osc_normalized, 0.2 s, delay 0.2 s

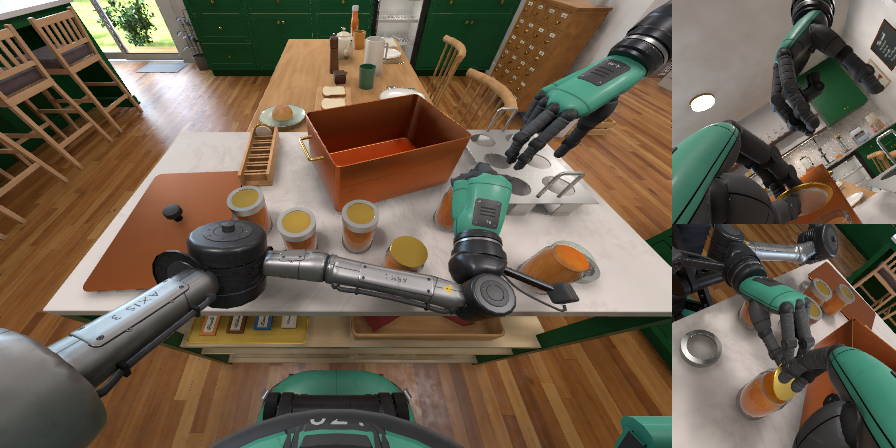R 483 -353 182, -1 0 -100, -27 96 0, 79, tips 15 0 124, 24 94 125, 6 94 125, -10 40 66, -21 39 59. L 459 -253 131, 85 -23 -47, -46 12 -88, 0, tips 15 -40 124, 24 -54 126, 7 -55 125, -10 -42 56, -22 -42 51. Base. Head 0 43. Camera 150 0 416, 61 0 -79, 0 -100 0

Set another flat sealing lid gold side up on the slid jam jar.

[0.000, 0.000, 0.000, 0.000, 0.000, 0.000, -0.63, 0.000, 0.000, 0.000, 0.000, 0.000, 0.000, 0.000, 0.000, 0.000, 0.000, 0.000, 0.000, 0.000, 0.000, 0.000, 0.007, -0.001, 0.003, 0.000, 0.000, 0.000, 1.00, -0.012, 0.069, 0.019, 0.012, -0.044, 0.013, 0.006, -0.041, 0.014, 0.000, 0.000, 0.000, 0.000, 0.000, 0.000, 0.000, 0.000, 0.000, 0.000, 0.000]
